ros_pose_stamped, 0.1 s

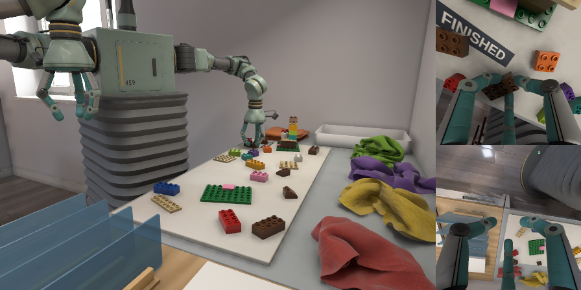R 349 -287 239, 0 0 -100, 0 100 0, 47, tips 0 -31 146, 27 16 147, -27 16 147. L 236 443 36, 0 0 -100, 100 -10 0, 29, tips 0 20 145, 21 -11 146, -22 -11 146. Base. Camera 1009 -462 317, -72 65 -24, 67 74 0
right_pose: {position: {x: 0.3492, y: -0.2867, z: 0.2390}, orientation: {x: 0.000, y: -1.000, z: 0.000, w: 0.001}}
right_gripper: {position: 0.0469}
right_thumb: {thumb_x: 0.0000, thumb_y: -0.0315, thumb_z: 0.1465}
right_index: {index_x: 0.0272, index_y: 0.0158, index_z: 0.1467}
right_middle: {middle_x: -0.0272, middle_y: 0.0158, middle_z: 0.1467}
left_pose: {position: {x: 0.2365, y: 0.4427, z: 0.0357}, orientation: {x: 0.741, y: 0.672, z: -0.001, w: 0.001}}
left_gripper: {position: 0.0290}
left_thumb: {thumb_x: 0.0000, thumb_y: 0.0199, thumb_z: 0.1449}
left_index: {index_x: 0.0209, index_y: -0.0107, index_z: 0.1461}
left_middle: {middle_x: -0.0216, middle_y: -0.0107, middle_z: 0.1459}
base: {forward: 0.0000, left: 0.0000, turn_left: 0.000}

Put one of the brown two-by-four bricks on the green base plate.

right_pose: {position: {x: 0.3490, y: -0.2869, z: 0.2391}, orientation: {x: 0.000, y: -1.000, z: -0.001, w: 0.001}}
right_gripper: {position: 0.0468}
right_thumb: {thumb_x: 0.0000, thumb_y: -0.0315, thumb_z: 0.1471}
right_index: {index_x: 0.0269, index_y: 0.0162, index_z: 0.1468}
right_middle: {middle_x: -0.0269, middle_y: 0.0162, middle_z: 0.1468}
left_pose: {position: {x: 0.2518, y: 0.4220, z: 0.0484}, orientation: {x: 0.755, y: 0.656, z: -0.002, w: 0.001}}
left_gripper: {position: 0.0132}
left_thumb: {thumb_x: 0.0000, thumb_y: 0.0078, thumb_z: 0.1399}
left_index: {index_x: 0.0009, index_y: -0.0007, index_z: 0.1361}
left_middle: {middle_x: -0.0016, middle_y: -0.0017, middle_z: 0.1369}
base: {forward: -0.0001, left: -0.0001, turn_left: 0.000}
